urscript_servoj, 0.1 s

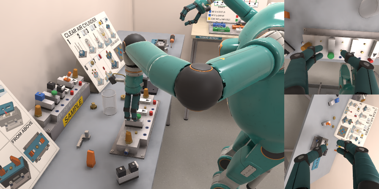R joints 17 67 25 116 92 -78 -21, 455 -355 1074, 59 48 -65, 41 51 75, 26, tips 0 -22 145, 12 21 147, -12 21 147. L joints 55 89 -43 117 -89 88 -33, 388 372 945, 1 4 -100, 25 -97 -4, 46, tips 0 32 145, 12 -31 147, -12 -31 147. Torso joints 472. Base. Camera 60 968 1438, 38 -76 -53, -90 -45 0
servoj([0.2902, 1.1712, 0.4316, 2.0321, 1.6028, -1.3602, -0.3586]) # right
rq_move(203) # right
set_thumb([0.000, -0.022, 0.145]) # right
set_index([0.012, 0.021, 0.147]) # right
set_middle([-0.012, 0.021, 0.147]) # right
servoj([0.9656, 1.5599, -0.7528, 2.0470, -1.5612, 1.5414, -0.5703]) # left
rq_move(162) # left
set_thumb([0.000, 0.032, 0.145]) # left
set_index([0.012, -0.031, 0.147]) # left
set_middle([-0.012, -0.031, 0.147]) # left
set_torso([0.472])
set_base([0.000, 0.000, 0.0000])

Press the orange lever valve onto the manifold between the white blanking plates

servoj([0.2895, 1.1700, 0.4289, 2.0307, 1.6016, -1.3596, -0.3599]) # right
set_thumb([0.000, -0.021, 0.145]) # right
set_middle([-0.012, 0.020, 0.147]) # right
servoj([0.9959, 1.5945, -0.7192, 2.0578, -1.4804, 1.5155, -0.5904]) # left
rq_move(98) # left
set_thumb([0.000, 0.048, 0.145]) # left
set_index([0.012, -0.047, 0.147]) # left
set_middle([-0.012, -0.047, 0.147]) # left
set_base([0.000, 0.000, 0.0001])
